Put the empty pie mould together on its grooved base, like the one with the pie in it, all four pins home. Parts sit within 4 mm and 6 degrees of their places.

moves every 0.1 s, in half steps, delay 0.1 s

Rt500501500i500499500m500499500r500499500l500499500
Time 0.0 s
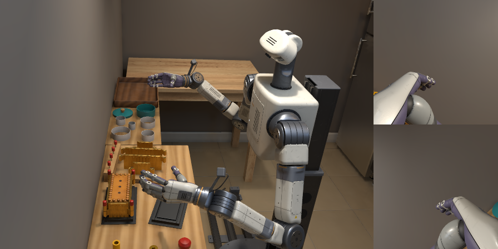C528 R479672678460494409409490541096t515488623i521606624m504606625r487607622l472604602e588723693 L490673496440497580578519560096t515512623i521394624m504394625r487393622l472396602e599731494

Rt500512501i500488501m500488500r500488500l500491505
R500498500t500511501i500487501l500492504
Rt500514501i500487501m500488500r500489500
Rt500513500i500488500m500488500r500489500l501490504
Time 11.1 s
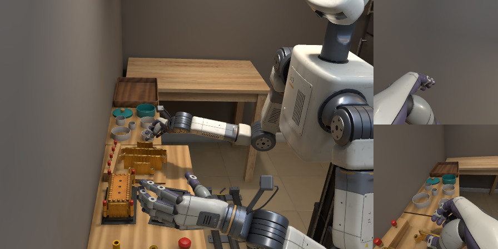C528 R471708611433574503497494600026t515527625i521568625m504568625r488568622l473570609e586681577 L498618410439497579577519561096t515512623i521394624m504394625r487393622l472396602e608676409

R488544499t500504500i500496500m500495500r500495500l500495500
R494528501i500496500m500495500
R496514499t500500499i500498500m500499500
Rt500508498i500497500m500499500
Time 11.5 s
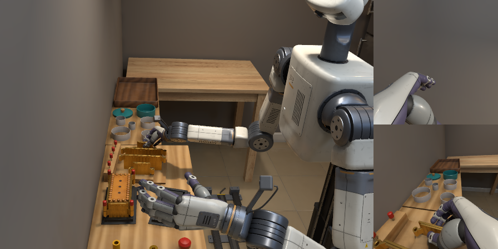C528 R468718611433575503497493600014t515533625i521562625m504561625r488561622l472563609e584681576 L498618410439497579577519561096t515512623i521394624m504394625r487393622l472396602e608676409

Rt500501500
Rm500499500
Rt500497501
Rt500498500
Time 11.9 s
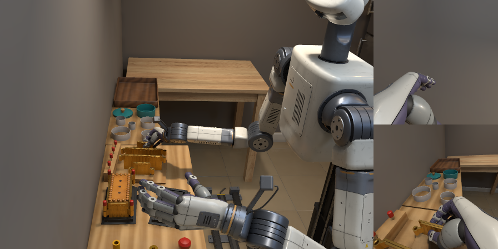C528 R468719611433575503497493600010t515535624i521559625m504560625r488560622l472563609e584681575 L498618410439497579577519561096t515512623i521394624m504394625r487393622l472396602e608676409

Rt502514496i500488495m500497500r500496500
hold
Ri499488495
Rt502517495i499489495
Rt502518494
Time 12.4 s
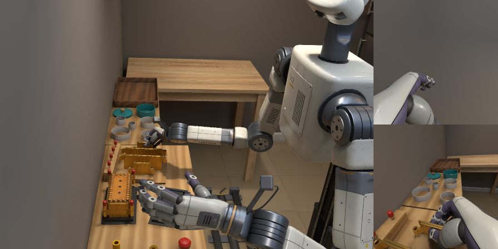C528 R468719611433575503497493600001t516540623i521555623m504558625r488557622l472563609e584681575 L498618410439497579577519561096t515512623i521394624m504394625r487393622l472396602e608676409

hold
Ri499488494
Rt501516494m500499500r500499499
Ri498487494r500498498
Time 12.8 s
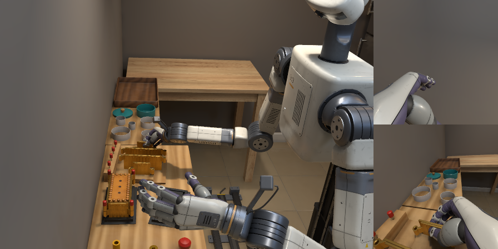C528 R468719611433575503497493600000t516542624i522556624m504558625r487557622l472563609e583681575 L498618410439497579577519561096t515512623i521394624m504394625r487393622l472396602e608676409

hold
hold
R500480500
R500460498500498500500
R503438495500490502500
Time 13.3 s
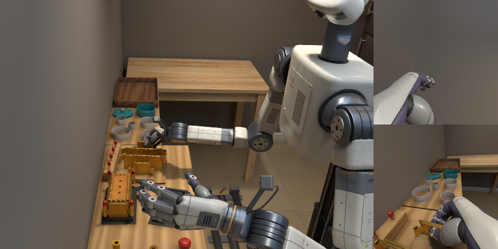C528 R468718611433575503497493600000t515542624i520556623m504558626r487557621l472563609e584681575 L498618410439497579577519561096t515512623i521394624m504394625r487393622l472396602e608676409

R509428488500480500500e526492539
R514428483500470500500e537488557
R515436477500462500500e542480569
R518448475498458500500e543474575
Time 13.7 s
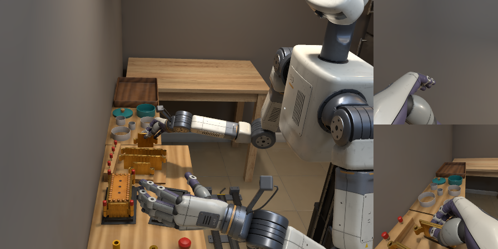C528 R469705608433574496486493599000t515542624i520556623m504558626r487557621l472563609e588680582 L498618410439497579577519560096t515512623i521394624m504394625r487393622l472396602e608676409

R516452475498456500500e540468580
R516468473498456500500e536464580
R516482473500458500500e532458577
R516492475500458500500
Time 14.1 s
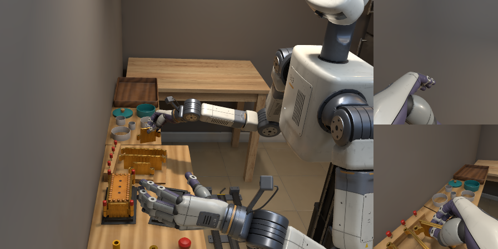C528 R473696602438575476458494591000t515542624i520556623m504558626r487557621l472563609e596674597 L498618410439496579577519560096t515512623i521394624m504394625r487393622l472396602e608676409

R516496475498458500500
R516498475498456500500
R514498474498458500500
R514498474500458500500
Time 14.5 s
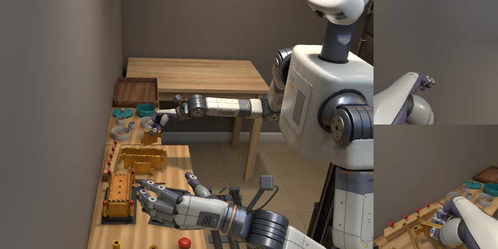C528 R476695596447575459434494575000t515542624i520556623m504558626r487557621l472563609e600664611 L498618410439497579577519560096t515512623i521394624m504394625r487393622l472396602e608676409

R514500472500456500500
R514498472498456500500
R512498472498458500500
R512498472498458500500
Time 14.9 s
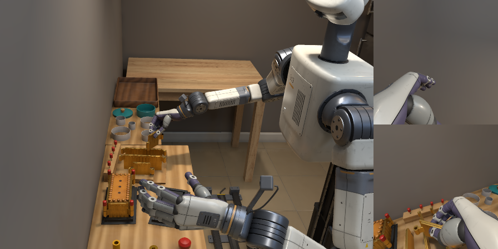C528 R480694590461574445415495553000t515542624i520556623m504558626r487557621l472563609e598649626 L498618410439497579577519560096t515512623i521394624m504394625r487393622l472396602e608676409

R512498472500460500500
R508498481500470498500
R506498489500482498500
R503498495500490500500
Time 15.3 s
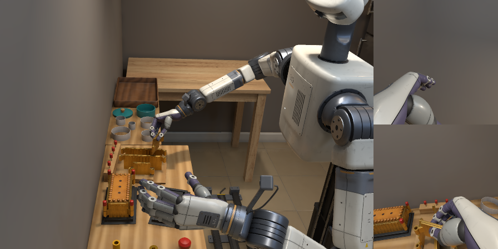C528 R482694585477574437404495529000t515542624i520556623m504558626r487557621l472563609e587628637 L498618410439497579577519561096t515512623i521394624m504394625r487393622l472396602e608676409

R503498484498490500500
R503500478498488500500e458458505
R503498488500490500500e456448507
R501500506e466450505
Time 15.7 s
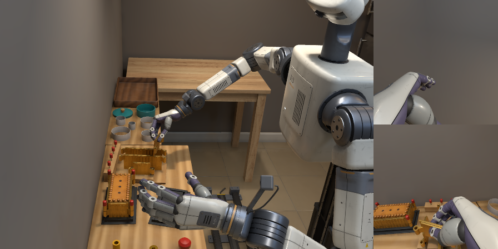C528 R483694582482574435402496522000t515542624i520556623m504558626r487557621l472563609e580620638 L498618410439496579577519561096t515512623i521394624m504394625r487393622l472396602e608676409

R501500506502496500500e471462502 Le503496503
R504502499500494500500e474470498 Le502500502
R508500493500490500500e474476498
R508500492498484498500e476472499
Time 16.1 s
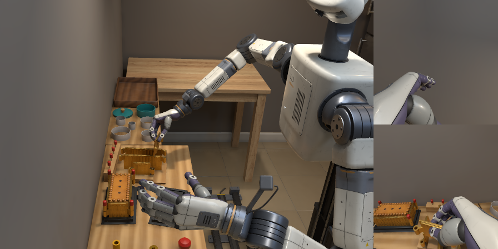C528 R483694582484574435402495518000t515542624i520556623m504558626r487557621l472563609e574612639 L498618410439497579577519561096t515512623i521394624m504394625r487393622l472396602e608675409

R507500487500478498500
R508500483500478498500
R509502479500474498500
R511500476500468498500
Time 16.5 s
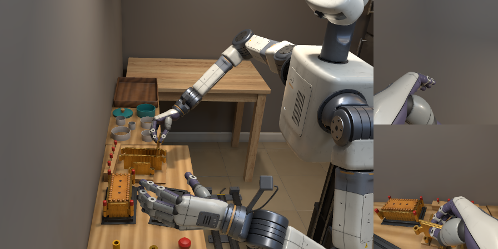C528 R485694580492574434400495506000t515542624i520556623m504558626r487557621l472563609e569608638 L498618410439497579577519561096t515512623i521394624m504394625r487393622l472396602e608676409

R512500472500460500500
R513502468500458500500
R513504468500456498500e463502484
R513508468500458498500e459508481
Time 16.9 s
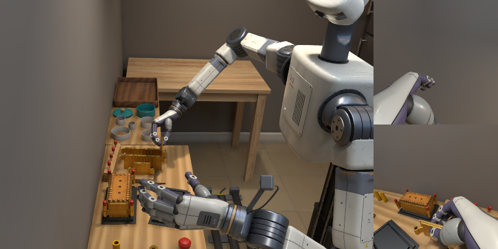C528 R488694575509574434402496482000t515542624i520556623m504558626r487557621l472563609e562606635 L498618410439497579577519561096t515512623i521394624m504394625r487393622l472396602e608676409

R513514468500458498500
R513516468500458500500
R511516468500458500500e453518471
R514520466500458500500e455522470
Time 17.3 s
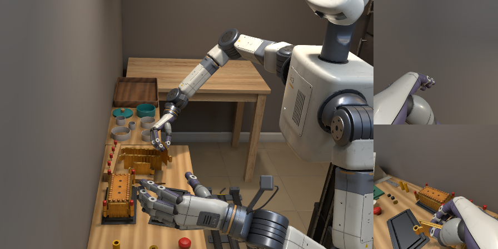C528 R491696569528574439411497454000t515542624i520556623m504558626r487557621l472563609e553607631 L498618410439497579577519561096t515512623i521394624m504394625r487393622l472396602e608676409

R514520466500458500500e452520465
R514520466500458498500e449518460
R514518466500458498500
R514520464500456500500
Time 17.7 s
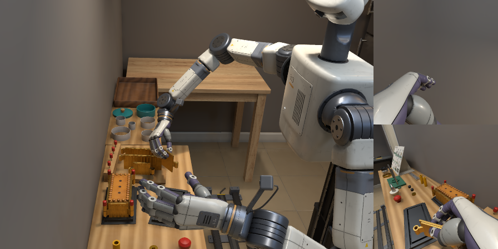C528 R495700563545574450428497431000t515542624i520556623m504558626r487557621l472563609e544611624 L498618410439497579577519560096t515512623i521394624m504394625r487393622l472396602e608675409

R514520464502456500500
R514520466502458500500
R516520467502458500500
R516522465500458500500
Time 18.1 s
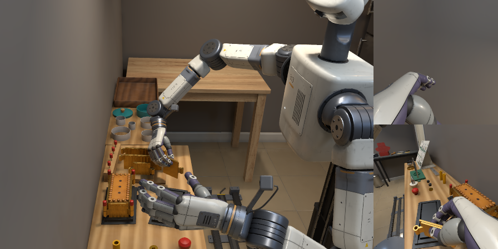C528 R498704557557574466451498413000t515542624i520556623m504558626r487557621l472563609e534615615 L498618410439497579577519561096t515512623i521394624m504394625r487393622l472396602e608675409

R516522465500460500500
R513522470500464498500
R509524475500470498500
R508530483500480500500
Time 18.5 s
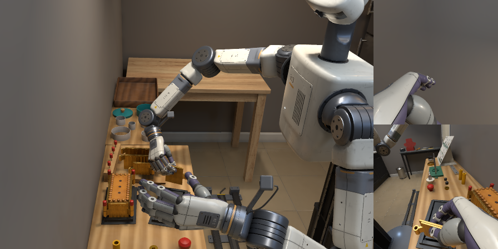C528 R501709551565574483476498403000t515542624i520556623m504558626r487557621l472563609e527619604 L498618410439497579577519561096t515512623i521394624m504394625r487393622l472396602e608675409

R506530491500488500500
R503518497
hold
hold
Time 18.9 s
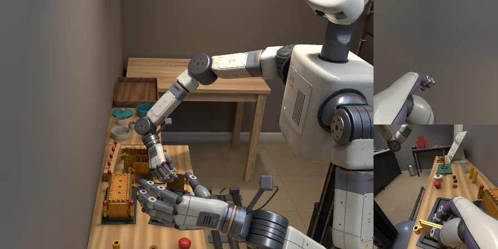C528 R502714549567574489486498401000t515542624i520556623m504558626r487557621l472563609e524624598 L498618410439497579577519561096t515512623i521394624m504394625r487393622l472396602e608675409

hold
R500502500502500502500
R498504502
R498508502504500501500
R498508502504500499500
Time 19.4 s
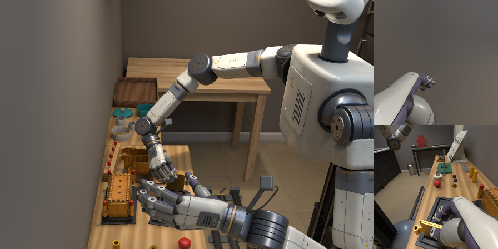C528 R502715549566575490486499401000t515542624i520556623m504558626r487557621l472563609e524624598 L498618410439497579577519561096t515512623i521394624m504394625r487393622l472396602e608675409

R498510502
R498510502502500500500
R500510500
R502510500
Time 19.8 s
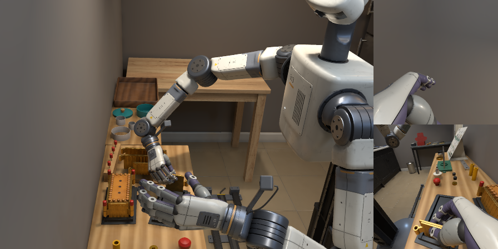C528 R502717549566575492487501401000t515542624i520556623m504558626r487557621l472563609e524625596 L498618410439497579577519561096t515512623i521394624m504394625r487393622l472396602e608675409

R500510500
R500510500
R500510500
R500510500
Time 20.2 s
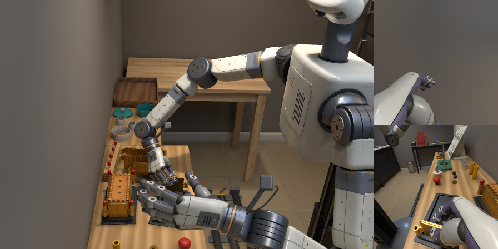C528 R502719549566575492487501401000t515542624i520556623m504558626r487557621l472563609e524627595 L498618410439497579577519561096t515512623i521394624m504394625r487393622l472396602e608675409

R500508500
R500506500
hold
R500500500
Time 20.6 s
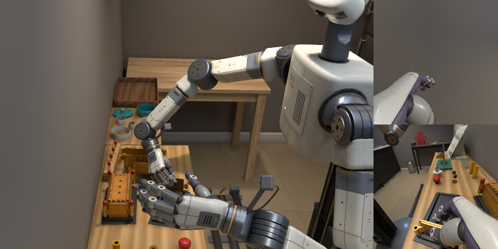C528 R502719549566575492486501401000t516542624i520556623m504558626r487556621l472563609e524628595 L498618410439496579577519561096t515512623i521394624m504394625r487393622l472396602e608675409

hold
hold
hold
hold
hold
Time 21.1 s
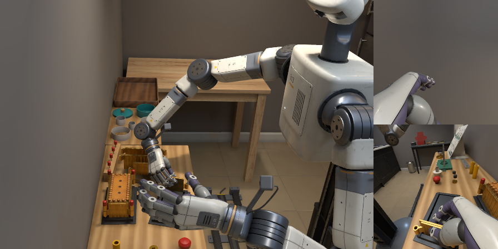C528 R502719549566575492487501401000t515542624i520556623m504558626r487556621l472563609e524628595 L498618410439497579577519561096t515512623i521394624m504394625r487393622l472396602e608675409

R500502500t502509497i500493497r500500501
Rt500501500i500499500m500499500r500500501
Rt500498500i500502500m500502500r500502500l500502500
Rt500496500i500504500m500505500r500504499l500505500
R502500502t500488500i500510501m500510500r500509499l500509500
Rt500484500i500514501m500509500r500510500
R502494502t499488500i501509501l500503500
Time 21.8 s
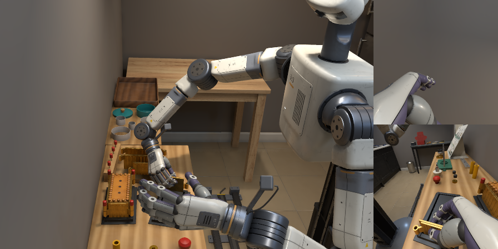C528 R502720549566575492487501401009t516537624i520561624m504562626r487561621l472567609e524628595 L498618410439497579577519561096t515512623i521394624m504394625r487393622l472396602e608675409

R502488502i501502501r500504501
R499472504
R499456504
R495440505501498506500
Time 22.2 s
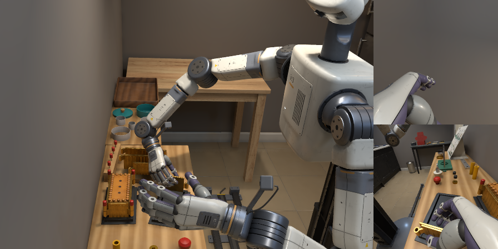C528 R502717550566575492487501401028t515526624i521569625m504568626r487569622l472571609e524626597 L498618410439497579577519561096t515512623i521394624m504394625r487393622l472396602e608675409

R492438508503496515500
R483452511502496527500e520452549
R478472516505494534500e521466544
R475486519504494538500
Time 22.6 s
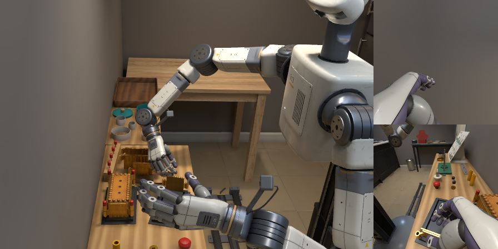C528 R500706551559581494488501401028t515525624i521568626m504568626r487569622l472571609e526615605 L498618410439497579577519560096t515512623i521394624m504394625r487393622l472396602e608675409

R475492519504494540500
R476494517504494540500
R478496518506494540500
R477498520506494540500
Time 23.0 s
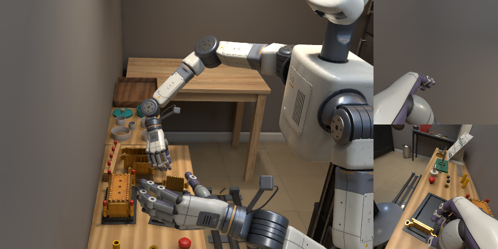C528 R494705555535593498492501400028t515525624i521568626m504568626r487569622l472571609e530610612 L498618410439497579577519560096t515512623i521394624m504394625r487393622l472396602e608676409

R477498520504494540500
R477498520504492540500
R477500520504494540500
R477500520503494542500
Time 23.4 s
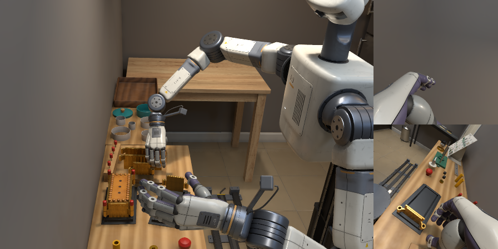C528 R489705559509600502496503400028t515525624i521568626m504568626r487569622l472571609e535607618 L498618410439497579577519560096t515512623i521394624m504394625r487393622l472396602e608676409

R477502520502494539500
R477502520502494539500
R477504520504494540500
R477506520503494542500
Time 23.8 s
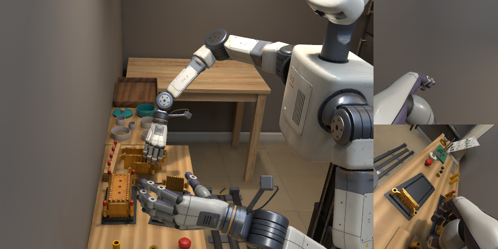C528 R483705563482598504499504400028t515525624i521568626m504568626r487569622l472571609e541606623 L498618410439497579577519560096t515512623i521394624m504394625r487393622l472396602e608676409

R475506519501494541500
R477508520502494539500
R477508520502494539500
R480510518501496535500
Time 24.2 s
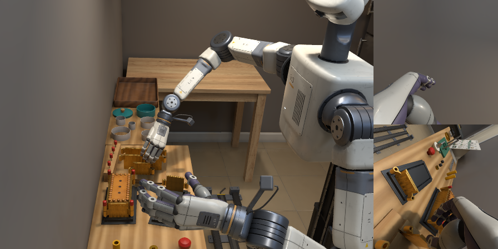C528 R477706567455589504502506400028t515525624i521568626m504568626r487569622l472571609e547609627 L498618410439497579577519560096t515512623i521394624m504394625r487393622l472396602e608676409

R482514517501496531500
R485520513501498525500
R490524508500498516500
R495520503
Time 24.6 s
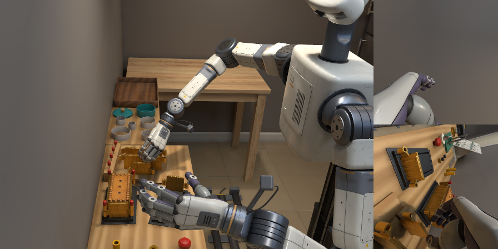C528 R473708570437578504503507400028t515525624i521568626m504568626r487569622l472571609e553617629 L498618410439497579577519560096t515512623i521394624m504394625r487393622l472396602e608676409

hold
R500500498500500502500
hold
R502500500
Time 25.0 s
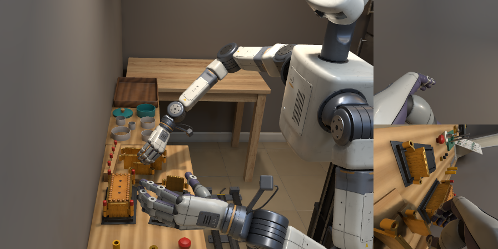C528 R472710570434575503503507400028t515525624i521568626m504568626r487569622l472571609e554621629 L498618410439497579577519560096t515512623i521394624m504394625r487393622l472396602e608676409

hold
hold
R492524500t500505500i500494500m500494500r500495500l500495500
R485546501
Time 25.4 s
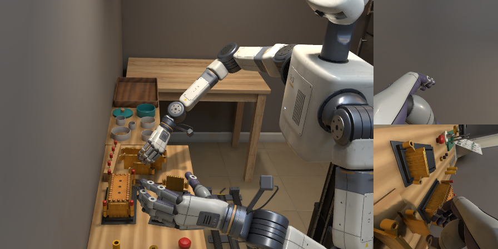C528 R472710570434575503503507400028t515525624i521568626m504568626r487569622l472570609e555621629 L498618410439497579577519561096t515512623i521394624m504394625r487393622l472396602e608676409

R484552500t500505500i500494500m500494500r500495500l500495500
R487538503502500500500t500504500r500496500l500496500
R491522502t501506499i500496499m500498499
R496510501t500502500i500499500m500499500
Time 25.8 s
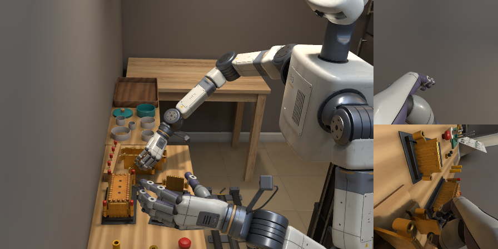C528 R469719571434575504503508400015t515531624i521561626m504562626r487562622l472564609e554629625 L498618410439497579577519561096t515512623i521394624m504394625r487393622l472396602e608676409

Rt501506498i500496499m500497499
Rt500499500i500501500m500500501
Rt500499501m500501500
Rm500501500
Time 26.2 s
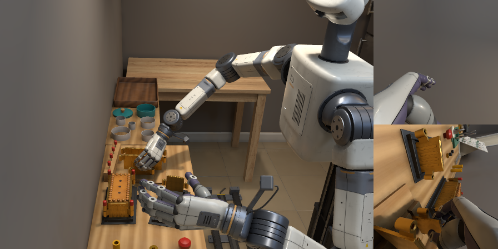C528 R469720571434575504503508400009t516535623i521559625m504560625r487561622l472563609e553630625 L498618410439497579577519561096t515512623i521394624m504394625r487393622l472396602e608676409

hold
Rt502516497i500488496m500496500r500499500
Rt502516496
Ri499488495
Rt501515495i499489495
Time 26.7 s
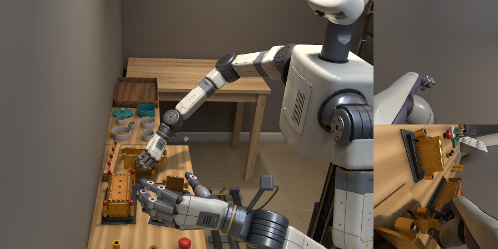C528 R469720571434575504503508400001t516541624i522555624m504558625r487561622l472563609e553630625 L498618410439497579577519561096t515512623i521394624m504394625r487393622l472396602e608676409

Rt501517494
hold
Rr501499500
Ri498488495r501497499
Rm500498499r501496499
hold
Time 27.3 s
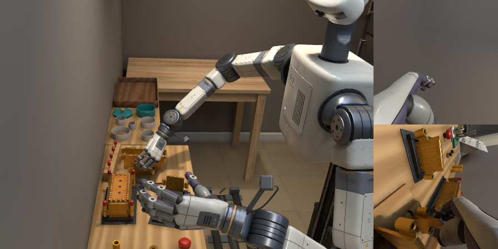C528 R469720571434575504503508400000t516542624i522556624m504558626r488561622l472563609e553630625 L498618410439497579577519561096t515512623i521394624m504394625r487393622l472396602e608676409

hold
R500480498
R501460494
R504436482
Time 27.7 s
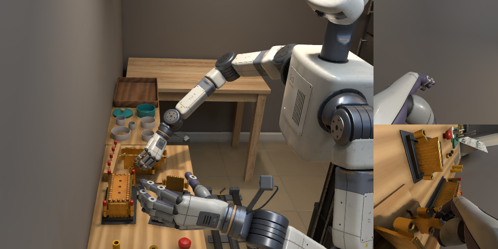C528 R469718571434575504503508400000t516542624i521556624m504557625r488560622l472563609e553629625 L498618410439497579577519561096t515512623i521394624m504394625r487393622l472396602e608676409

R513426468498502500500
R520430453
R525444444498504500500
R526454438498504500500
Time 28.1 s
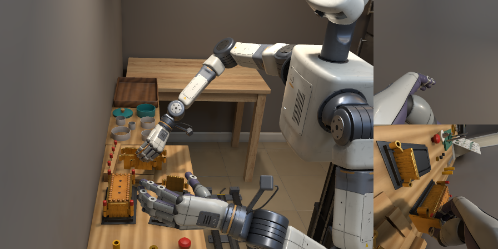C528 R472705564434575504502507400000t516542624i521556624m504557625r488560622l472563609e550615628 L498618410439496579577519561096t515512623i521394624m504394625r487393622l472396602e608676409

R533466425498506500500e437422462
R542484413498508500500e437454451
R549504400498508500500e442490448
R549518396498508500500e451528450
